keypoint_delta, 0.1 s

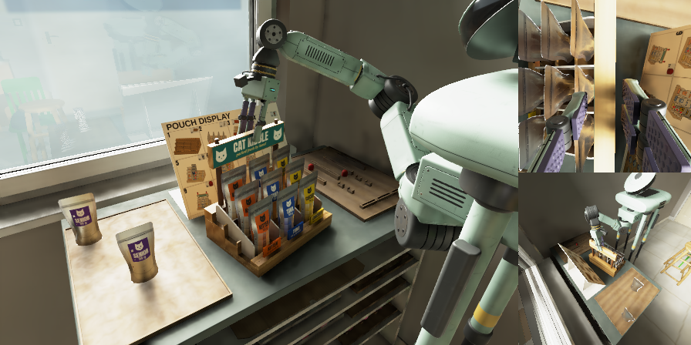R -22 308 793, -21 95 -22, -70 1 72, 34. Base. Camera 585, 0 48 88, 100 0 0

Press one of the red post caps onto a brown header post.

R504462505500499499500499499
